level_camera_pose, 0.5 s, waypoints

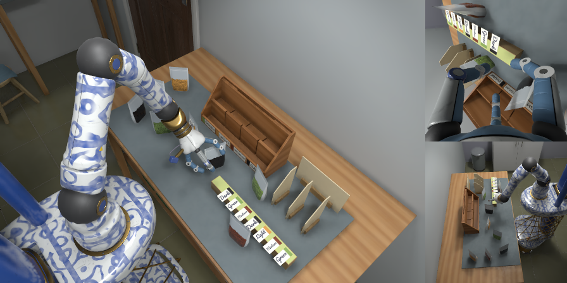R -12 929 613, 54 76 -36, -23 54 81, 70, tips 0 -21 146, 32 19 146, -61 35 146. Base. Camera 1078, 0 79 61, 100 0 0
R497732403554576464477554581070t500500500i500500500m500500500 B500500500

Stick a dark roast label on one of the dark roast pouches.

R505752386565556448494572569070t500500501
